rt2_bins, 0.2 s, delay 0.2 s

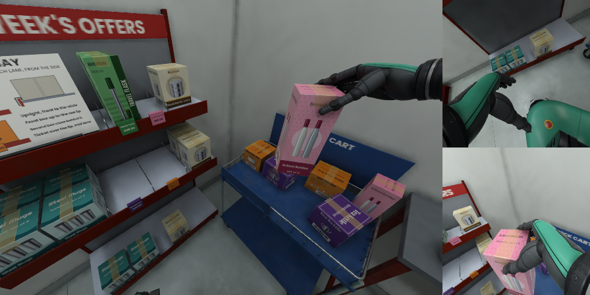R 444 -235 1309, 31 72 -62, 95 -27 17, 87, tips 15 -2 125, 20 104 125, 4 96 126, -13 96 122, -28 105 101. L 165 257 626, -4 -31 -95, -65 -71 26, 96, tips 15 12 123, 21 -106 124, 4 -106 125, -12 -107 122, -28 -104 102. Base. Head 0 36. Camera 101 0 1427, 79 0 -61, 0 -100 0

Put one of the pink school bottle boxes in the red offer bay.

0 104 130 155 129 128 137 63 128 128 128 128 128 128 128 128 128 128 128 128 128 128 128 128 128 128 128 128 128 0 128 128 128 128 128 128 128 128 128 128 128 128 128 128 128 128 128 128 128 128
